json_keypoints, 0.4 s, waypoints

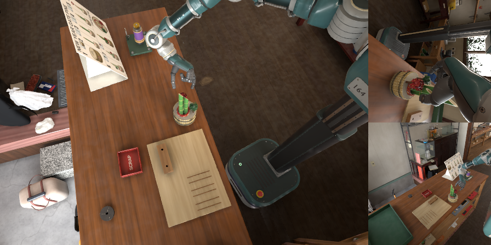R 393 -438 155, 32 53 -78, -87 48 -3, 41, tips 15 9 125, 15 85 125, 6 43 74, -10 40 66, -21 39 59. Base. Camera 655 35 968, -21 -36 -91, -88 48 1
{"arm": {"points": [354.1, -501.5, 249.4, 419.1, -452.3, 156.3, 366.0, -423.0, 154.5], "thumb": [14.9, 8.6, 124.7], "index": [15.1, 85.3, 125.4], "middle": [6.2, 43.2, 73.8], "ring": [-9.6, 40.2, 65.8], "little": [-21.1, 39.2, 59.4]}, "base": [0.0, 0.0, 0.000]}

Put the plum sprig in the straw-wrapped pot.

{"arm": {"points": [349.4, -510.0, 276.8, 420.2, -463.8, 183.9, 354.9, -427.9, 181.9], "thumb": [14.9, -0.9, 124.6], "index": [15.1, 94.7, 125.3], "middle": [6.3, 43.3, 73.4], "ring": [-9.6, 40.1, 65.5], "little": [-20.8, 39.3, 59.0]}}
